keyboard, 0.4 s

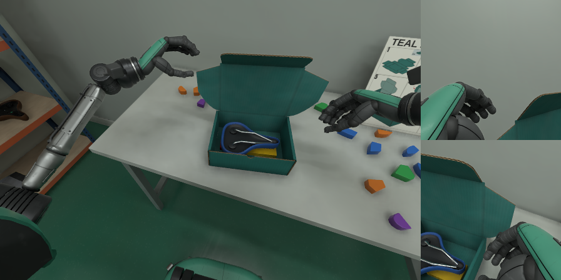R 285 319 317, -52 85 10, 14 -3 99, 21, tips 15 28 124, 21 65 125, 4 65 125, -12 66 122, -27 68 109. L -59 236 477, 89 44 13, -26 72 -64, 42, tips 15 -20 124, 21 -76 125, 4 -78 125, -13 -78 121, -27 -80 109. Base. Head 13 43. Camera 510, -2 77 64, 100 3 0

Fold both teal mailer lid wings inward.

R> d47 r49 w70 i2 e3 j14 z9 thumb 0 -4 0 index 0 4 0 middle 0 4 0 ring 0 3 0 little 0 3 0 L> a8 f18 w18 k26 q7 j6 x8 thumb 1 -7 0 index 0 4 -1 middle 0 3 0 ring 0 4 0 little 0 5 0
